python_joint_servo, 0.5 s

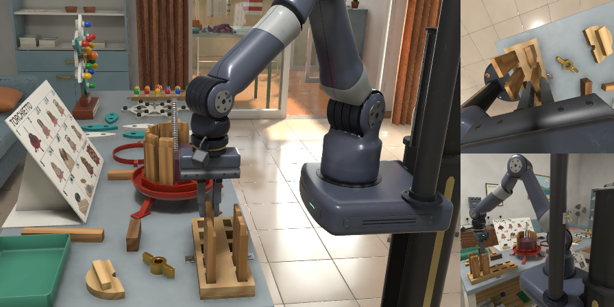R joints -34 37 87 0 56 123, 439 258 146, 0 0 -100, 100 1 0, 15. Torso joints 517. Base. Camera 516 1128 587, -12 -93 -35, -99 12 2
arm.servo_j([-0.595, 0.642, 1.516, 0.003, 0.981, 2.151])
arm.gripper.move(0.015)
torso.move(0.517)
base.move(0.000, 0.000, 0.000)

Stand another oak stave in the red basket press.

arm.servo_j([-0.410, 0.411, 1.579, 0.004, 1.152, 1.851])
arm.gripper.move(0.000)
base.move(0.000, 0.000, 0.001)
